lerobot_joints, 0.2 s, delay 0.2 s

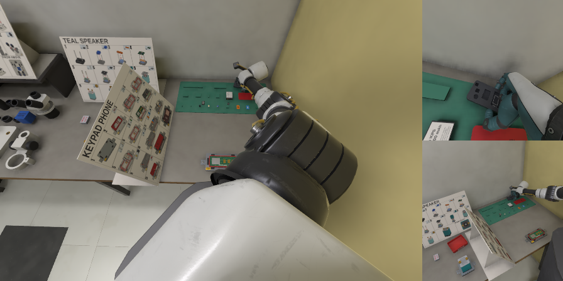R joints 14 49 43 33 -37 48, 370 -747 7, 19 9 -98, 37 -93 -1, 31, tips 16 15 108, 16 79 108, 7 44 70, -10 40 62, -21 39 56. Torso joints 448. Base. Head -50 60. Camera 34 -58 684, 32 -38 -87, -76 -64 0
{"j1.pos": 14.4, "j2.pos": 49.3, "j3.pos": 42.8, "j4.pos": 32.6, "j5.pos": -36.9, "j6.pos": 47.5, "grip.pos": 33, "thumb_x.pos": 15.9, "thumb_y.pos": 15.0, "thumb_z.pos": 108.2, "index_x.pos": 15.7, "index_y.pos": 78.6, "index_z.pos": 108.5, "middle_x.pos": 6.5, "middle_y.pos": 44.0, "middle_z.pos": 70.3, "ring_x.pos": -9.7, "ring_y.pos": 40.2, "ring_z.pos": 62.3, "little_x.pos": -21.0, "little_y.pos": 39.4, "little_z.pos": 56.3, "t1.pos": 448.2, "forward.pos": 0.0, "left.pos": 0.0, "turn_left.pos": 0.0, "pan.pos": -49.9, "tilt.pos": 60.0}

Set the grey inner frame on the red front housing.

{"j1.pos": 13.2, "j2.pos": 49.8, "j3.pos": 44.5, "j4.pos": 32.7, "j5.pos": -37.5, "j6.pos": 48.7, "grip.pos": 29, "thumb_x.pos": 15.9, "thumb_y.pos": 17.0, "thumb_z.pos": 108.0, "index_x.pos": 15.8, "index_y.pos": 76.4, "index_z.pos": 107.8, "middle_x.pos": 6.5, "middle_y.pos": 44.0, "middle_z.pos": 68.8, "ring_x.pos": -9.7, "ring_y.pos": 41.2, "ring_z.pos": 61.1, "little_x.pos": -20.9, "little_y.pos": 40.2, "little_z.pos": 54.9, "t1.pos": 448.2, "forward.pos": 0.0, "left.pos": -0.2, "turn_left.pos": 0.0, "pan.pos": -49.9, "tilt.pos": 59.9}
